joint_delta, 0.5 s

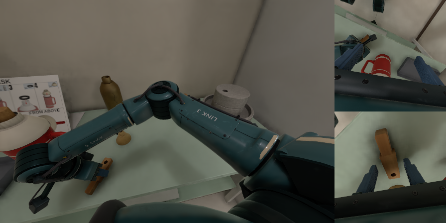R joints 92 -14 -103 83 -101 90 -47, 383 121 835, 27 -19 -95, 56 83 0, 55. L joints 139 68 -90 124 -47 115 -114, 260 272 1126, 0 1 -100, 0 100 1, 110. Torso joints 318. Base. Head -24 38. Camera 108 -35 1259, 72 -32 -62, -41 -91 0

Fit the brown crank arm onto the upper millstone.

R480495479492485482504500
